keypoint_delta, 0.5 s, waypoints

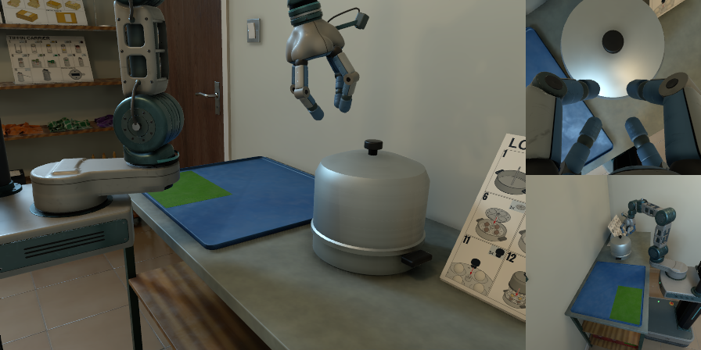R 128 112 834, 29 96 0, -67 20 -72, 51, tips 0 -35 157, 35 0 158, 0 35 157, -34 0 157. Base. Camera 1243, 0 29 96, 100 -1 0

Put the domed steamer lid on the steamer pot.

R467499500491506504483502497t500500500i500500500m500500500r500500500 B500500500
